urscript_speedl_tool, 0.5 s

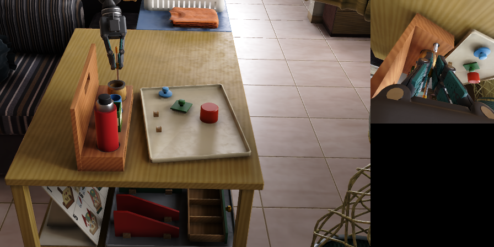R -201 705 1384, 13 81 -57, 97 2 25, 10. Camera 838, 2 56 83, 100 -3 0

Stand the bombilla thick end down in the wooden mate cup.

speedl(in_tool([0.014, 0.001, 0.021, 0.00, 0.00, 0.00]), a=5)
rq_move(255)
